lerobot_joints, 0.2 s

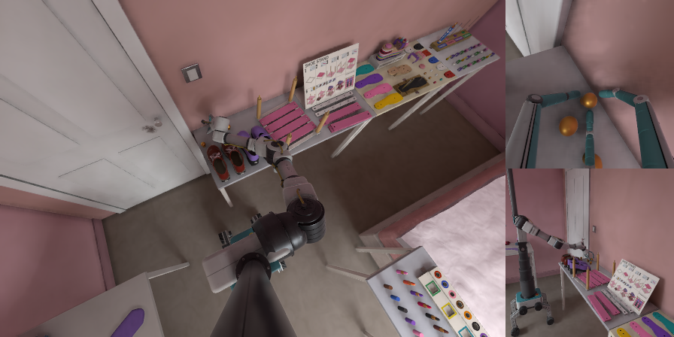R joints 55 19 -78 58 34 -42 116, 830 -116 27, 61 11 -79, 43 -88 21, 43, tips 0 -28 199, 24 14 199, -24 14 200. Torso joints 431. Base. Camera 34 -31 1170, 32 -16 -93, -44 -90 0
{"j1.pos": 55.4, "j2.pos": 19.2, "j3.pos": -78.2, "j4.pos": 58.3, "j5.pos": 33.8, "j6.pos": -42.0, "j7.pos": 116.0, "grip.pos": 25, "thumb_x.pos": 0.0, "thumb_y.pos": -28.1, "thumb_z.pos": 199.4, "index_x.pos": 24.3, "index_y.pos": 13.9, "index_z.pos": 199.5, "middle_x.pos": -24.4, "middle_y.pos": 14.4, "middle_z.pos": 199.6, "t1.pos": 430.7, "forward.pos": 0.0, "left.pos": 0.0, "turn_left.pos": 0.0}

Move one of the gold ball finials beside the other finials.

{"j1.pos": 55.4, "j2.pos": 19.2, "j3.pos": -78.2, "j4.pos": 58.3, "j5.pos": 33.8, "j6.pos": -42.0, "j7.pos": 116.0, "grip.pos": 15, "thumb_x.pos": 0.0, "thumb_y.pos": -17.1, "thumb_z.pos": 199.4, "index_x.pos": 14.3, "index_y.pos": 8.9, "index_z.pos": 199.5, "middle_x.pos": -14.4, "middle_y.pos": 8.4, "middle_z.pos": 199.6, "t1.pos": 430.7, "forward.pos": 0.0, "left.pos": 0.0, "turn_left.pos": 0.0}
